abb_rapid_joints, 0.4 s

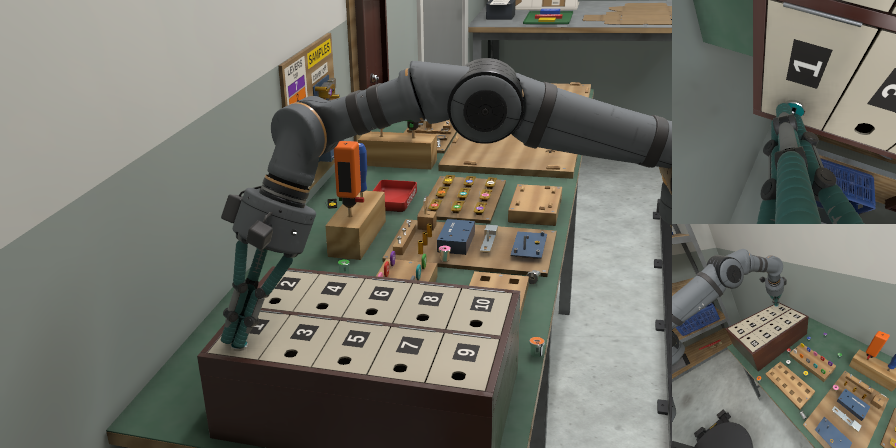R joints -17 8 65 43 7 63 18, 793 238 154, 29 38 -88, -53 -70 -48, 5. Torso joints 787. Base. Camera 315 1107 755, 31 -85 -41, -95 -32 -6
MoveAbsJ [-17.3,8.2,64.9,42.8,7.1,63.0,18.2], vmax, fine, tool0;
g_MoveTo 4.8;
Set_torso [786.8];
Set_base [0.0,0.0,0.0];

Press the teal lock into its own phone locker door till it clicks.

MoveAbsJ [-18.5,12.2,54.2,60.5,9.0,56.5,9.7], vmax, fine, tool0;
g_MoveTo 39.7;
Set_base [0.0,-0.1,0.0];
